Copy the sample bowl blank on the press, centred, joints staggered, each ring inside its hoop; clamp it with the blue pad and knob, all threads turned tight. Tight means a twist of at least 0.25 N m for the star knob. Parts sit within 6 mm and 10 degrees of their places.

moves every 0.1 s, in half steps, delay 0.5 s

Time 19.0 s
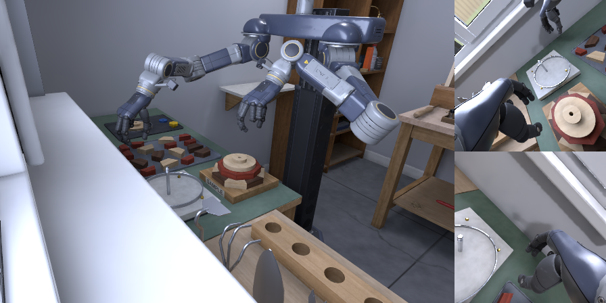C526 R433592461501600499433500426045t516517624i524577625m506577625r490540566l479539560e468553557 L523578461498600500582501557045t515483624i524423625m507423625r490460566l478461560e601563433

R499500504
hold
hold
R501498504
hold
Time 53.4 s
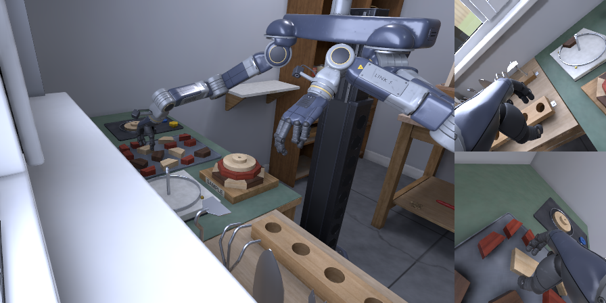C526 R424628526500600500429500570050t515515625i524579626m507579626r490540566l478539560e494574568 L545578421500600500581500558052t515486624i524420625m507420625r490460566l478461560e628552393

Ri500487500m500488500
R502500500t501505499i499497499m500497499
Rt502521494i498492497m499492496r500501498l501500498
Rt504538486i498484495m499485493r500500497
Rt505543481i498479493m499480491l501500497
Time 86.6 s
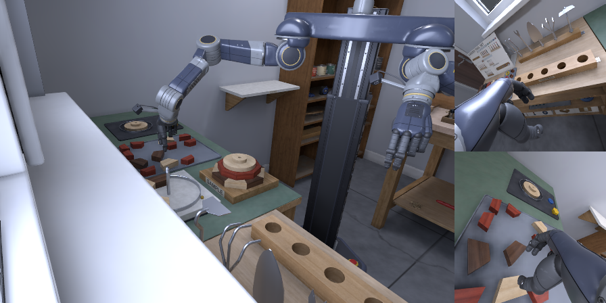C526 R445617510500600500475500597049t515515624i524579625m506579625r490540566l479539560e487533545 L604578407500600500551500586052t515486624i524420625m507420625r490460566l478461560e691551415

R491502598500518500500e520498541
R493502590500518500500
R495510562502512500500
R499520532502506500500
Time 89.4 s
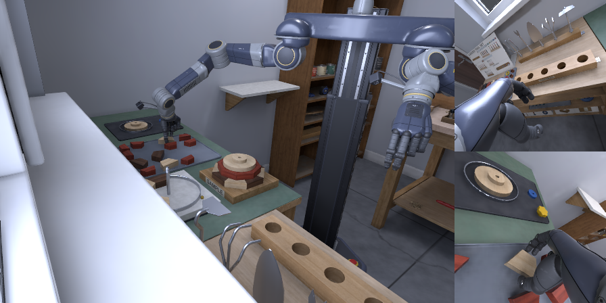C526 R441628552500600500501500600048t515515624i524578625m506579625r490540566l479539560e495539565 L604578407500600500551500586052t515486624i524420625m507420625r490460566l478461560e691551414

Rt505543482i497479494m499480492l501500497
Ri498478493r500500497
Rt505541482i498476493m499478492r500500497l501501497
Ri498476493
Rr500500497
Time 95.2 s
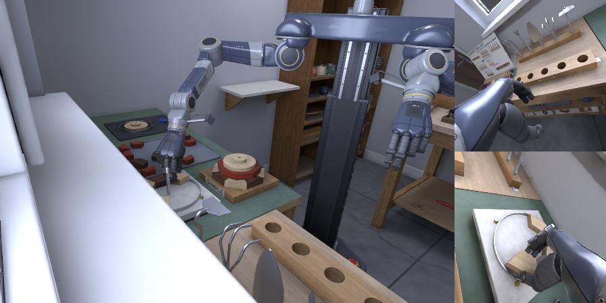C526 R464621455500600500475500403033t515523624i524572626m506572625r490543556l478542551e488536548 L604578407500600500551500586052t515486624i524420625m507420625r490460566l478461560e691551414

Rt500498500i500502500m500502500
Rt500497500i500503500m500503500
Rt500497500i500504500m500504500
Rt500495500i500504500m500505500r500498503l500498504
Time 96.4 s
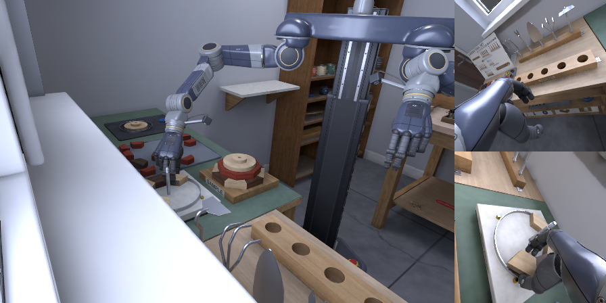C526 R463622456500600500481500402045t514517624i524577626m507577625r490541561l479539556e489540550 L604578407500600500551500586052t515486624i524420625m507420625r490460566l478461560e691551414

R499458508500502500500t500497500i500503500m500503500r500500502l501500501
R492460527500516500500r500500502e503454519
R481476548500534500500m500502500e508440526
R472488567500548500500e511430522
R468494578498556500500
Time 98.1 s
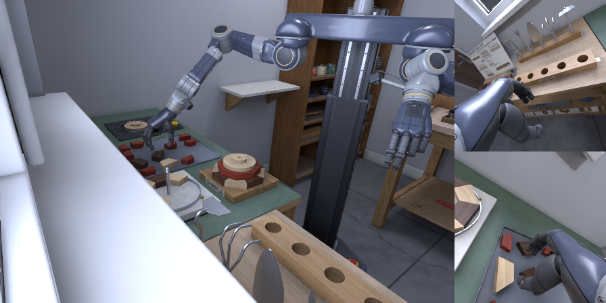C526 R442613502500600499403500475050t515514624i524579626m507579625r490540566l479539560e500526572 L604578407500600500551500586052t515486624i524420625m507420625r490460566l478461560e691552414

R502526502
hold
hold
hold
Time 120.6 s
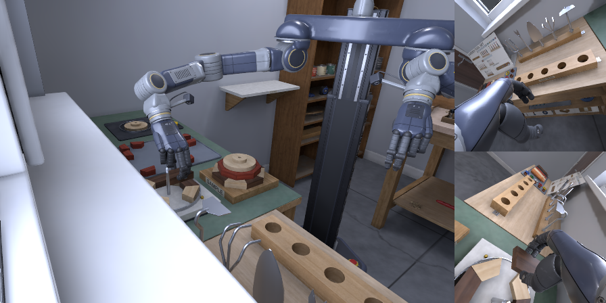C526 R471603423500600499558500418033t515523624i524572625m507572625r490543556l478542551e488547511 L604578407500600500551500586052t515486624i524420625m507420625r490460566l478461560e691552414

hold
hold
R502498502
hold
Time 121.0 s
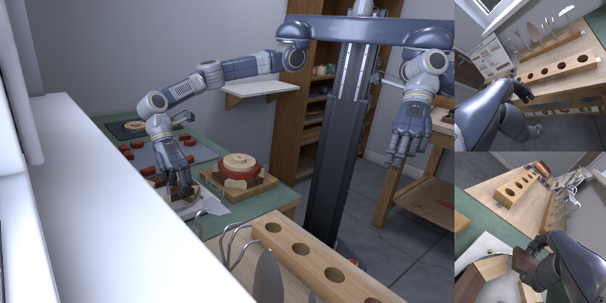C526 R471615423500600500557500418033t515523624i524572625m507572625r490543556l478542551e490551509 L604578407500600500551500586052t515486624i524420625m507420625r490460566l478461560e691552414

R502500502
R499502504
R499506506
R501514504
R502516502
R502508500
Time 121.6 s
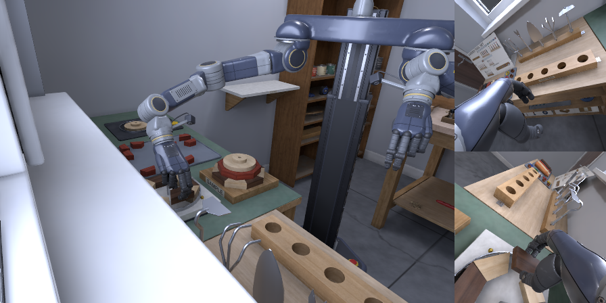C526 R471615423499600500557500418033t515523624i524572625m507572625r490543556l478542551e490551510 L604578407500600500551500586052t515486624i524420625m507420625r490460566l478461560e691552414

R500502502
R499500506
R497498510
R497498510
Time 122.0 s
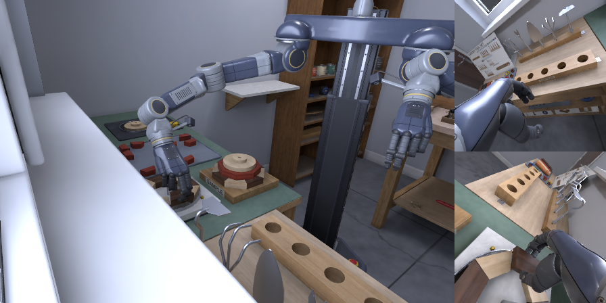C526 R471618424499600500557500418033t515523624i524572625m507572625r490543556l478542551e490553509 L604578407500600500551500586052t515486624i524420625m507420625r490460566l478461560e691552414

hold
R501498504
R502502502
R502510502
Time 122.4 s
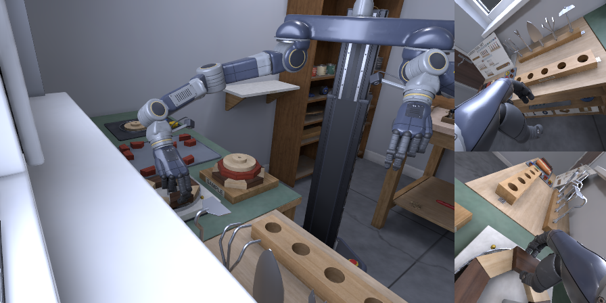C526 R470618425499600500557500418033t515523624i524572625m507572625r490543556l478542551e490553510 L604578407500600500551500586052t515486624i524420625m507420625r490460566l478461560e691552414

R502514500
R502512500
R502506500500500500500
R504502499
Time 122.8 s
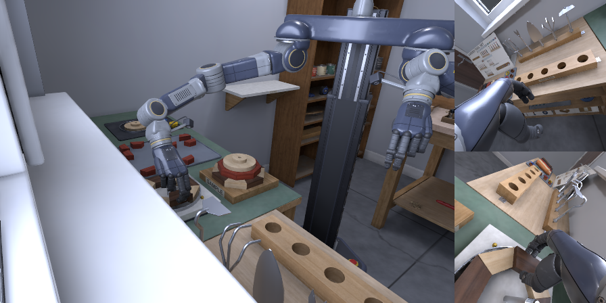C526 R470619425499600500557500418033t515523624i524572625m507572625r490543556l478542551e490553510 L604578407500600500551500586052t515486624i524420625m507420625r490460566l478461560e691552414

hold
hold
Rt502522494i499488498m499488496
Rt499500500i500499500m500499500
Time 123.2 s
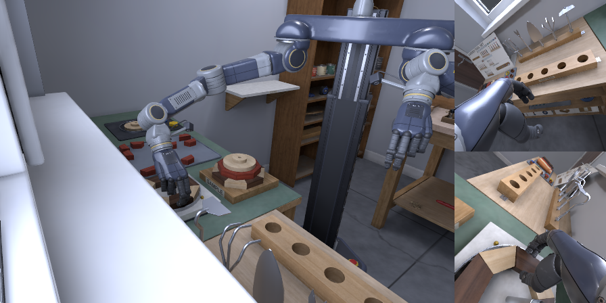C526 R470621425500600500557500418033t515523624i524572625m507572625r490543556l478542551e491555509 L604578407500600500551500586052t515486624i524420625m507420625r490460566l478461560e691552414

Rt500499500i500501500m500501500
Rt500498500i500503500m500503500
Rt500498500i500504500m500504500
Rt500494500i500505500m500505500r500499502l500499501
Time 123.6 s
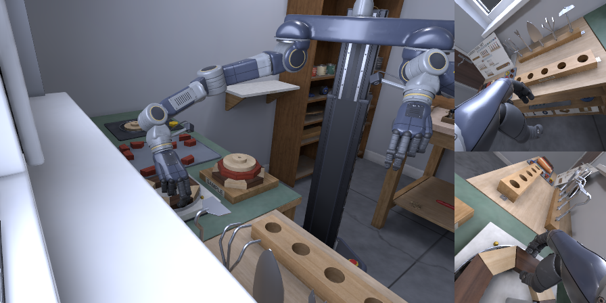C526 R470622425500600500557500418034t515523624i524572625m507572625r490543556l478542551e491555509 L604578407500600500551500586052t515486624i524420625m507420625r490460566l478461560e691552414

Rt500496500i500503500m500503500r500497503l501498505
Rt500498500i500499500m499500500r500498506l500499504
Ri500498500m500498500r500499504l501498504
Rt500501500l500499504
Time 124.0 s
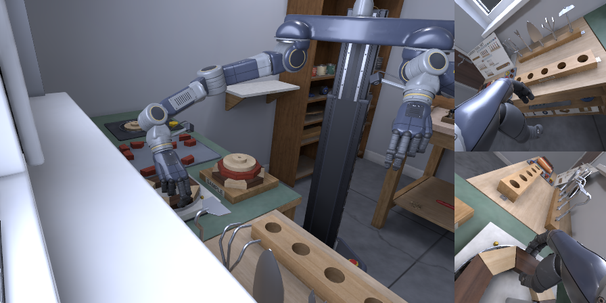C526 R470622425500600500557500418040t515520624i524575625m507575625r490543556l478542551e491555509 L604578407500600500551500586052t515486624i524420625m507420625r490460566l478461560e691552414

Rr500500502l501499504
Rr500500502
Rr500500502
Rr500500502l500500501
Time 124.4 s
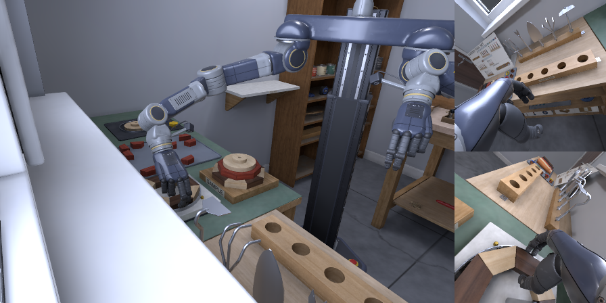C526 R470622425500600500557500418045t515516624i524576625m506577625r490540561l478540555e491555509 L604578407500600500551500586052t515486624i524420625m507420625r490460566l478461560e691552414

R502496502r500500502
R502480502r500500502
R502460502
R502434502e487464504
R502414502e487452508
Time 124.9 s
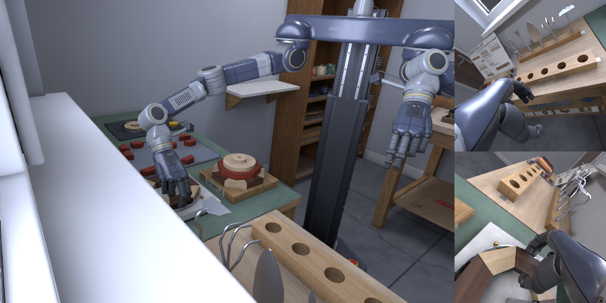C526 R470622425500600500557500418044t515517624i524576625m507576625r490540564l479539559e491555509 L604578407500600500551500586052t515486624i524420625m507420625r490460566l478461560e691552414

R502404502e489452506
R502410502e493458505
R502430500e496468497
R504452501e498474498
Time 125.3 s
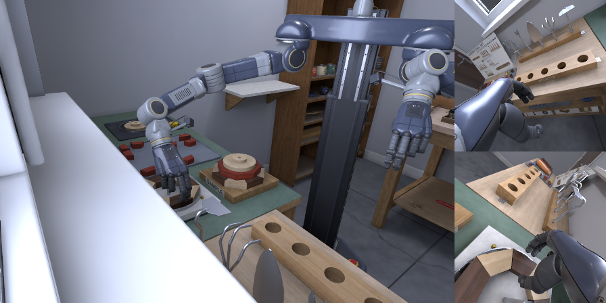C526 R470614425500600500557500418044t515517624i524576625m507576625r490540566l478539559e489551511 L604578407500600500551500586052t515486624i524420625m507420625r490460566l478461560e691552414

R502474502e500488498
Re501498496
R502500502
hold
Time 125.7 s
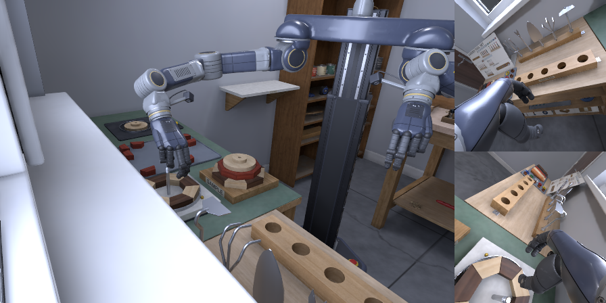C526 R470595425499600500557500418044t515517624i524576625m507576625r490540566l478539559e487541513 L604578407500600500551500586052t515486624i524420625m507420625r490460566l478461560e691552414

hold
hold
hold
R502500502
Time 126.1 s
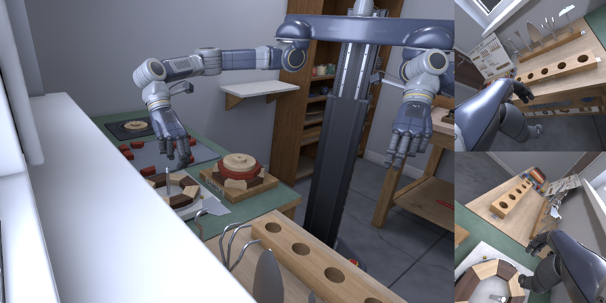C526 R470592425500600500557500418044t515517624i524576625m507576625r490540566l478539559e487539513 L604578407500600500550500586052t515486624i524420625m507420625r490460566l478461560e691552414

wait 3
B500496497
B500484487
B499470476
B499464472
B499469476
B500483487
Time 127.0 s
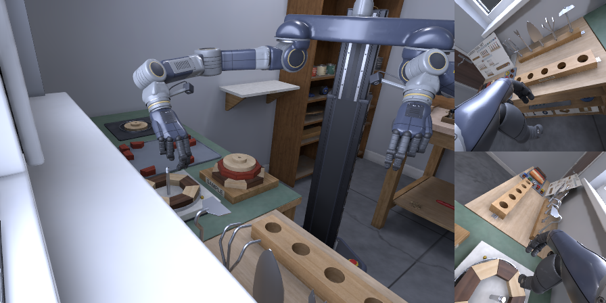C526 R470592425500600500557500418044t515517624i524576625m507576625r490540566l478539559e487540514 L604578407500600500551500586052t515486624i524420625m507420625r490460566l478461560e690552414

hold
B500501500
B499500499
B500498497
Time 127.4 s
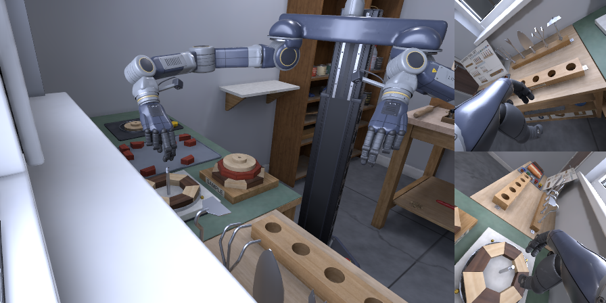C526 R453593442500600500552500414044t515517624i524576625m507576625r490540566l478539559e475540530 L585578415500600500556500583052t515486624i524420625m507420625r490460566l478461560e671552416

B500496496
B500494496
B500493496
B500493495
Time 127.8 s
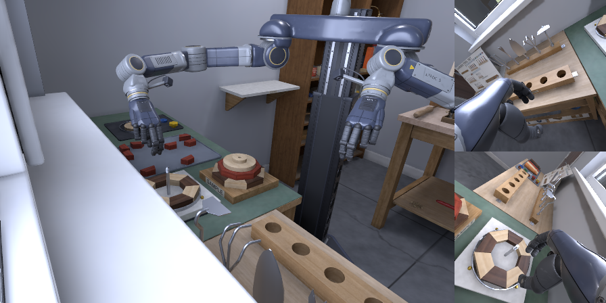C526 R452592444499600500551500414044t515517624i524576625m507576625r490540566l478539559e474539532 L584578415500600501557500582052t515486624i524420625m507420625r490460566l478461560e670552417

B500493495
B500493494
B500492493
B500491493
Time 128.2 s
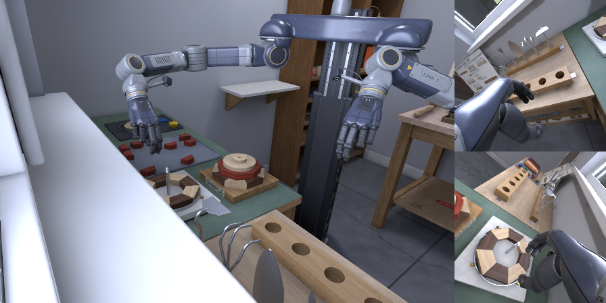C526 R447592449500600500549500413044t515517624i524576625m507576625r490540566l478539559e472540535 L579578418500600500558500581052t515486624i524420625m507420625r490460566l478461560e666552417

B500490493
B500490492
B499490491
B499490491
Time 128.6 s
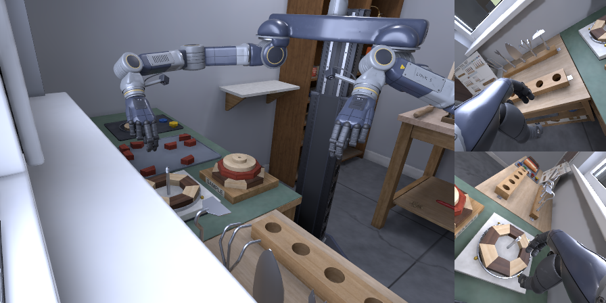C526 R444592453500600500548500412044t515517624i524576625m507576625r490540566l478539559e470540539 L575578420500600500560500580052t515486624i524420625m507420625r490460566l478461560e662552418

B500490492
B500489492
B500489492
B500489491
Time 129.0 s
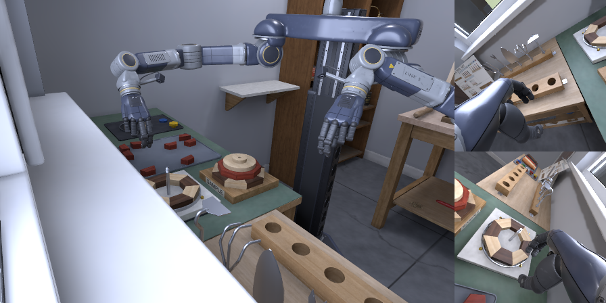C526 R439592459500600500546500411044t515517624i524576625m507576625r490540566l478539559e467540545 L569578423500600500562500579052t515486624i524420625m507420625r490460566l478461560e655552419

B500490491
B500490492
B500490493
B500490492
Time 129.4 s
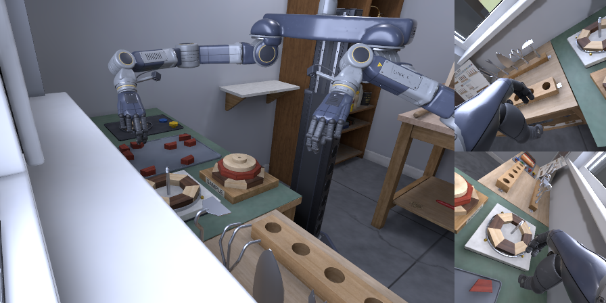C526 R433592466499600500543500410044t515517624i524576625m507576625r490540566l478539559e464540551 L563578427500600500564500577052t515486624i524420625m507420625r490460566l478461560e649552420

B500491492
B500492493
B499492494
B499493495
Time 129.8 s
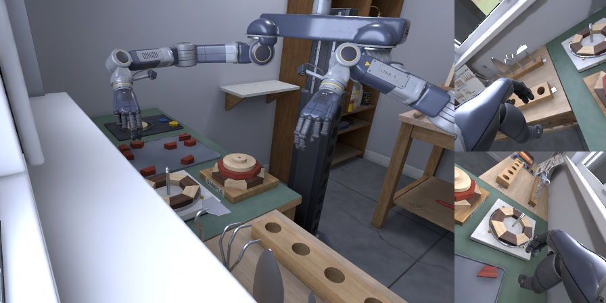C526 R428592473500600500541500409044t515517624i524576625m507576625r490540566l478539559e461540557 L557578431500600500566500575052t515486624i524420625m507420625r490460566l478461560e643552422

B500494495
B500494495
B500495496
B500496497
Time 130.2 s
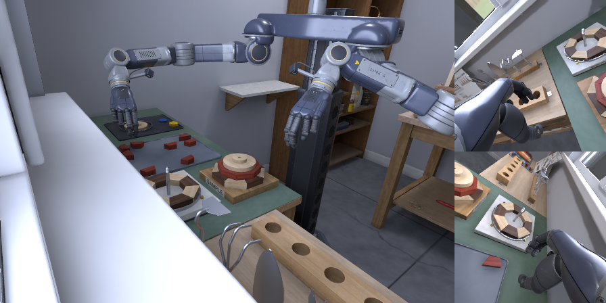C526 R424592480500600500539500408044t515517624i524576625m507576625r490540566l478539559e458540563 L551578434500600500567500574052t515486624i524420625m507420625r490460566l478461560e637552423

B500497497
B500497498
hold
hold
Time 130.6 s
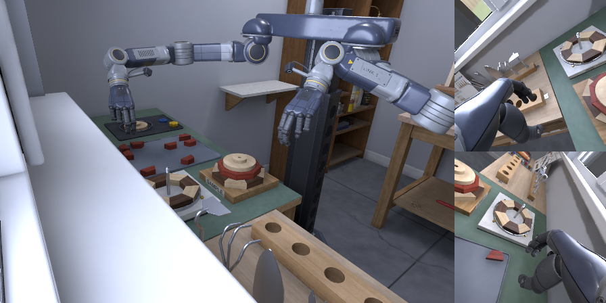C526 R421592484500600500538500407044t515517624i524576625m507576625r490540566l478539559e457540566 L548578436500600500568500573052t515486624i524420625m507420625r490460566l478461560e634552424

hold
hold
hold
hold
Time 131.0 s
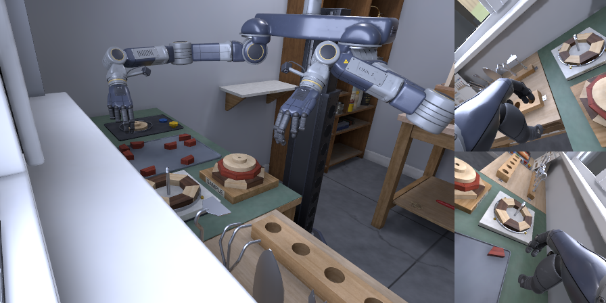C526 R420592486500600500537500407044t515517624i524576625m507576625r490540566l478539559e456540568 L546578438500600500569500572052t515486624i524420625m507420625r490460566l478461560e632552425

hold
hold
hold
hold
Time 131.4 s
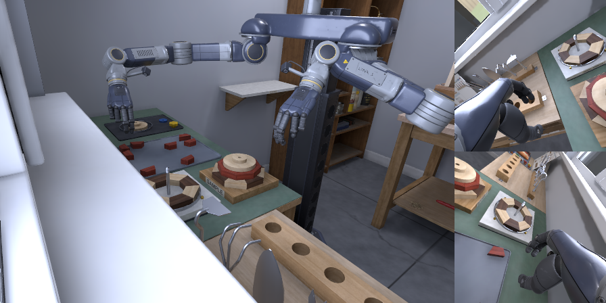C526 R420592486500600500537500407044t515517624i524576625m507576625r490540566l478539559e456540568 L546578438500600500569500572052t515486624i524420625m507420625r490460566l478461560e632552425

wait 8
R502478502 L502486502
R502452502 L502472502
R502426500 L502466500
R504412501e499454492 L502470500e493490493
R504424501e501458490 L504482501e494488497
R502446500e503472492
R502472500
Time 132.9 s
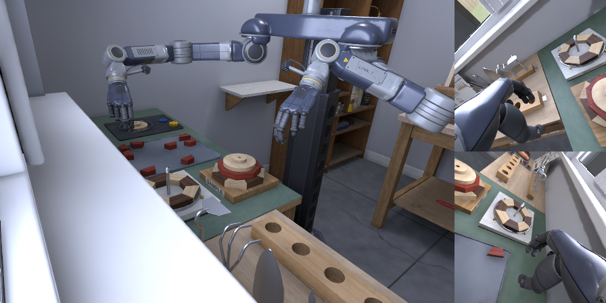C526 R420588486499600500537500407044t515517624i524576625m507576625r490540566l478539559e456537568 L546575438500600500569500572052t515486624i524420625m507420625r490460566l478461560e631550424

hold
hold
hold
hold
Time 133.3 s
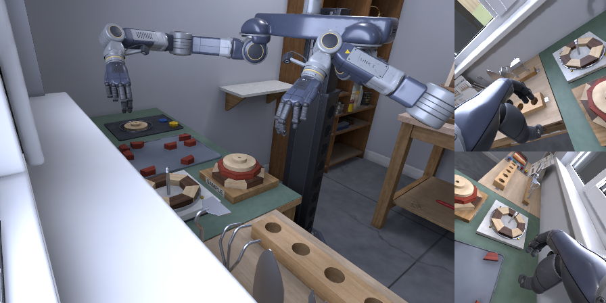C526 R420572486499600500537500407044t515517624i524576625m507576625r490540566l478539559e456529567 L546571438500600500569500572052t515486624i524420625m507420625r490460566l478461560e630548423

hold
hold
L502500500
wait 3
B499496497
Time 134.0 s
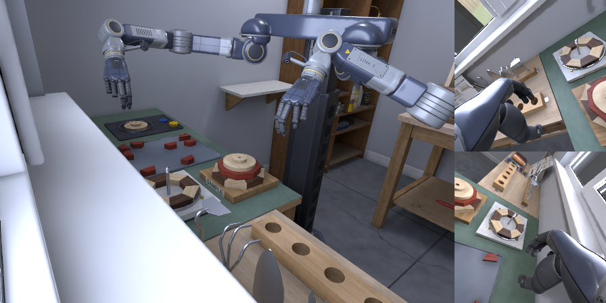C526 R420571486500600500537500407044t515517624i524576625m507576625r490540566l478539559e456529567 L546571438500600500569500572052t515486624i524420625m507420625r490460566l478461560e630548423

B496485488
B491471477
B487458467
B484451460
B484449459
B485453463
B488463471
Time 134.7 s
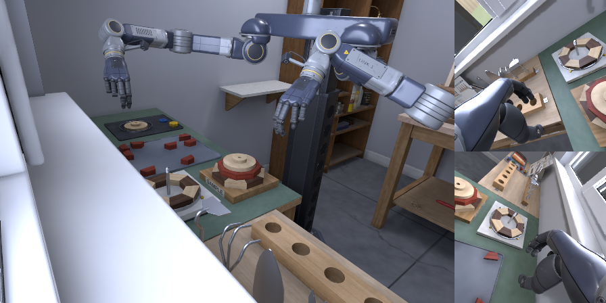C526 R417571492499600501535501406044t515517624i524576625m507576625r490540566l478539559e454529577 L543572440500600501571499571052t515486624i524420625m507420625r490460566l478461560e623548427

B493478481
hold
hold
hold
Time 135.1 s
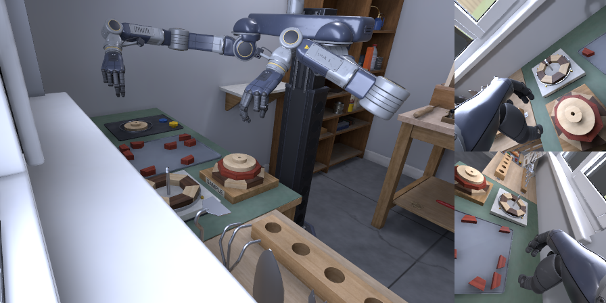C526 R400571534500600499523500403044t515517624i524576625m507576625r490540566l478539559e448529613 L519571469500600500579500562052t515486624i524420625m507420625r490460566l478461560e598548443

hold
hold
hold
hold
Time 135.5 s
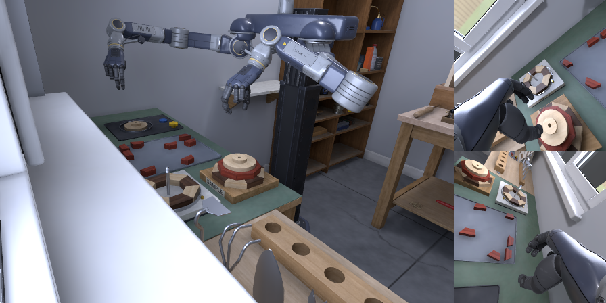C526 R397571550500600499519499402044t515517624i524576625m507576625r490540566l478539559e448529621 L512571479500600500581500558052t515486624i524420625m507420625r490460566l478461560e593548448

hold
hold
hold
R502500502 L502500502
